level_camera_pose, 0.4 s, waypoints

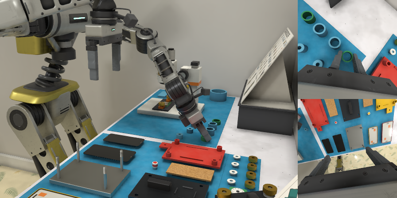R -111 174 815, 0 100 0, -36 0 -93, 110. L 205 451 1030, 54 84 9, 17 0 -99, 33. Base. Camera 1211, 0 30 96, 100 -1 0
R472544454500600500464500407110 L551613507554584509517500401033 B500500500

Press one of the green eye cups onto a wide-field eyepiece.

L550607509554584509516500401027
